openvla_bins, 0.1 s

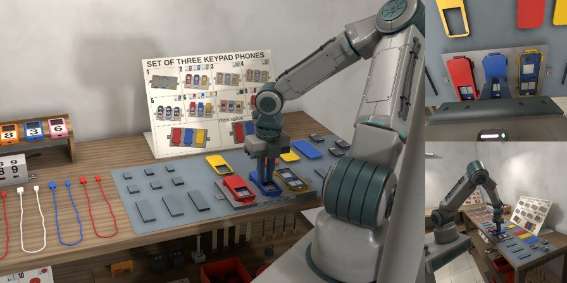R 140 93 1343, -2 89 46, 93 -15 33, 13. Base. Camera 716, 2 -90 -44

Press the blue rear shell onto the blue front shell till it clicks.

128 130 129 128 128 128 31 128 128 128
